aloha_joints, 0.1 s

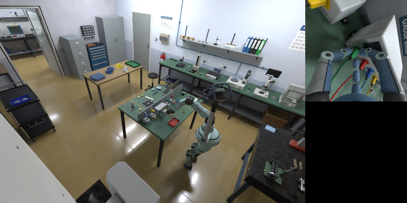R joints -14 48 97 34 -22 37, 689 131 60, 76 0 -65, 32 -87 38, 25, tips 0 -22 147, 15 8 145, -19 11 146. Torso joints 308. Base. Camera -222 1513 1551, 50 -62 -61, -76 -65 5
[-0.251, 0.832, 1.690, 0.591, -0.381, 0.638, 0.18, 0.000, -0.022, 0.147, 0.015, 0.008, 0.145, -0.019, 0.011, 0.146, 0.308, 0.000, 0.000, 0.000]

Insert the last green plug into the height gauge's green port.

[-0.254, 0.774, 1.752, 0.603, -0.382, 0.632, 0.21, 0.000, -0.022, 0.146, 0.021, 0.012, 0.147, -0.019, 0.011, 0.146, 0.308, 0.000, 0.000, 0.000]
